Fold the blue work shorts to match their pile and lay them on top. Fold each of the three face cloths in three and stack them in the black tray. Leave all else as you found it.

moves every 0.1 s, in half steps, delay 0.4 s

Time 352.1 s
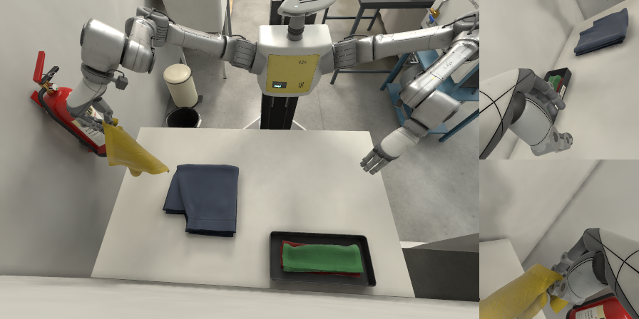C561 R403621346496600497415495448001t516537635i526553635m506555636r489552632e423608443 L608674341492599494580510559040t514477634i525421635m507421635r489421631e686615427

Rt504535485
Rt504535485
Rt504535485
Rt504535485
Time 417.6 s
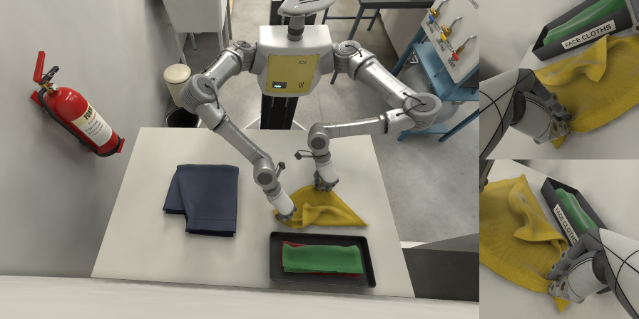C561 R537725313502600498562497422001t516537635i525555636m507554636r489552631e463634388 L578725339501600498453502588000t516462635i527447635m507445636r489449632e651655379

Rt503527490i494487494 Lt503472489
R499502502t503527490 L499500502t503472489
R499500502t503526490 L499498502t503472489
R499496502t503526490i495485494 L499494502500502500500t503472489
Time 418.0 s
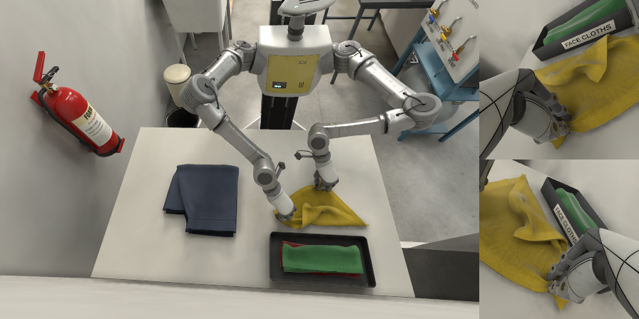C561 R537725313502600498562497422000t517539635i528553635m506554635r489552631e463634388 L578725339501600498453502588000t516462635i527447635m507445636r489449632e651655379

R499490502t503526490e511488499 L499490502t503472489
R499484502t503526490 L499482502498502499500t503472489
R501478503500502500500t503526490 L501478503498502499500t503472489
R501474504t503526490 L501474503500502500500t503472489
R501472504500502500500t503526490 L499474502500504500500t503472489
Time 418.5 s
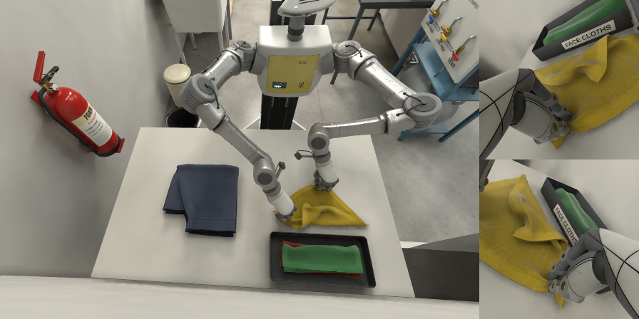C561 R537725313502600498562497422000t517539635i527554636m506554636r489552631e463633388 L578724339501600498454502589000t516462635i527447635m507445636r489449632e651654379

R499470504502502501500t503526490 L500468500502504501500t503472489
R498466506501504503500t503526490 L503466499502504501500t503472489
R499460508501506503500t503526490 L505460497501504503500t503472489
R499458508501506503500t503526490 L504458499503506503500t503472489
